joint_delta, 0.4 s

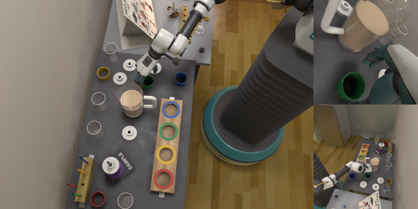R joints -15 53 97 36 -46 24, 395 -514 82, -2 -3 -100, 98 -19 -1, 76, tips 15 1 125, 24 92 126, 6 93 125, -10 40 66, -22 39 60. Torso joints 444. Base. Camera 838 -123 1275, -28 -22 -93, -61 80 0

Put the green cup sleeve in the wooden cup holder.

R509490483509508497501t500500500i500500500m500500500r500500500l500500500 B500500500
